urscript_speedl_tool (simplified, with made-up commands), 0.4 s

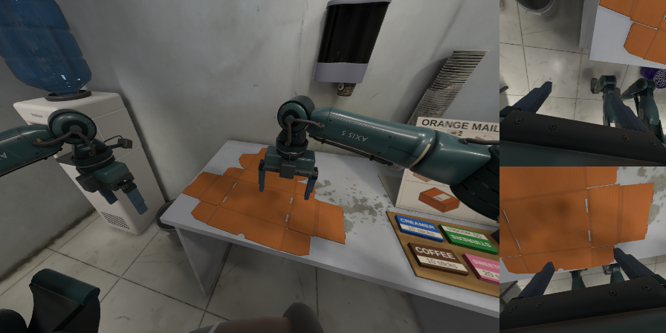R 93 315 332, 0 100 0, 97 0 -26, 110. L -324 331 299, 10 99 -5, 92 -11 -37, 110. Base. Head 15 35. Camera 443, 0 58 82, 100 0 0

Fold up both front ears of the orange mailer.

right: speedl(in_tool([0.000, 0.000, 0.000, 0.00, 0.00, 0.00]), a=5)
right: rq_move(0)
left: speedl(in_tool([0.000, 0.000, 0.000, 0.00, 0.00, 0.00]), a=5)
left: rq_move(0)
set_base([0.158, 0.077, 0.055])
set_head([0.00, 0.00])
